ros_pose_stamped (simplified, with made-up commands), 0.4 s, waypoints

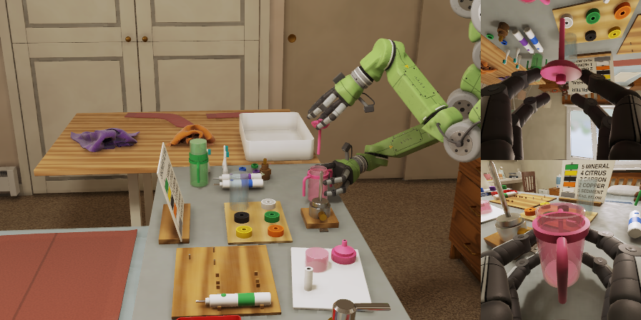R 472 -65 854, 69 71 -15, 72 -69 1, 53, tips 18 -34 146, 18 34 146, -18 34 146, -18 -34 146. L 486 12 1084, 71 1 -71, -2 100 -1, 46, tips 18 30 147, 18 -31 147, -18 -22 146, -18 22 146. Base. Camera 407 1533 1517, 18 -92 -35, -98 -19 0
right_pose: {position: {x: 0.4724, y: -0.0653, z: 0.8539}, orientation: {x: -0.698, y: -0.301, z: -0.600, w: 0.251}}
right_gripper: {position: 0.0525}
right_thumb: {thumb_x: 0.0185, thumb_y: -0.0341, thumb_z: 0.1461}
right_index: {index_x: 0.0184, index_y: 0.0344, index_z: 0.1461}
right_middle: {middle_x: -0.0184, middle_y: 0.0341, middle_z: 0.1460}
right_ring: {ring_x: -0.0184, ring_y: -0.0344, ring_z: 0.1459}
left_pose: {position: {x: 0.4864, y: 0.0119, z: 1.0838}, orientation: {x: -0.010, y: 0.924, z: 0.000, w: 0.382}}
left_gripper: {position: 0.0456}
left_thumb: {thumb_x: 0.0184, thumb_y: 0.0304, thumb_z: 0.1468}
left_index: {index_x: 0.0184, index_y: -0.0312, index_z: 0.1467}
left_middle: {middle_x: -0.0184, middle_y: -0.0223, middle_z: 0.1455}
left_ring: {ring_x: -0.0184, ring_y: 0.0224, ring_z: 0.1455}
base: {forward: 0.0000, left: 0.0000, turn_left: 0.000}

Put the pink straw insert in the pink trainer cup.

right_pose: {position: {x: 0.4725, y: -0.0658, z: 0.8532}, orientation: {x: -0.698, y: -0.302, z: -0.599, w: 0.250}}
right_gripper: {position: 0.0378}
right_thumb: {thumb_x: 0.0184, thumb_y: -0.0062, thumb_z: 0.1371}
right_index: {index_x: 0.0184, index_y: -0.0058, index_z: 0.1308}
right_middle: {middle_x: -0.0184, middle_y: -0.0065, middle_z: 0.1298}
right_ring: {ring_x: -0.0184, ring_y: 0.0061, ring_z: 0.1301}
left_pose: {position: {x: 0.4881, y: -0.0563, z: 1.0117}, orientation: {x: -0.013, y: 0.924, z: -0.001, w: 0.383}}
left_gripper: {position: 0.0307}
left_thumb: {thumb_x: 0.0184, thumb_y: 0.0233, thumb_z: 0.1448}
left_index: {index_x: 0.0184, index_y: -0.0223, index_z: 0.1451}
left_middle: {middle_x: -0.0184, middle_y: -0.0220, middle_z: 0.1454}
left_ring: {ring_x: -0.0184, ring_y: 0.0221, ring_z: 0.1455}
base: {forward: 0.0000, left: -0.0001, turn_left: 0.000}
